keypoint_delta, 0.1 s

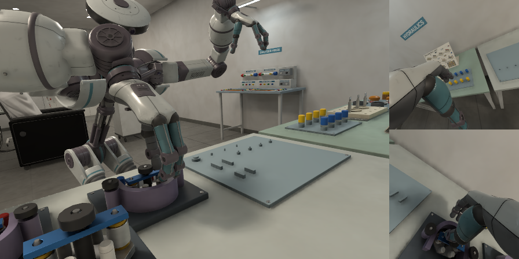R -76 162 413, 0 100 0, 60 0 -80, 38, tips 27 28 154, 34 86 155, 9 86 155. L 249 -105 1104, 0 100 0, -83 0 55, 119, tips 22 14 152, 30 -130 154, 6 -130 154. Camera 241, -2 23 97, 100 7 0

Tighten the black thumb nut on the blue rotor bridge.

R489501483504500495496500505t493506499i500500500m500500500 L499499499500501500500500500
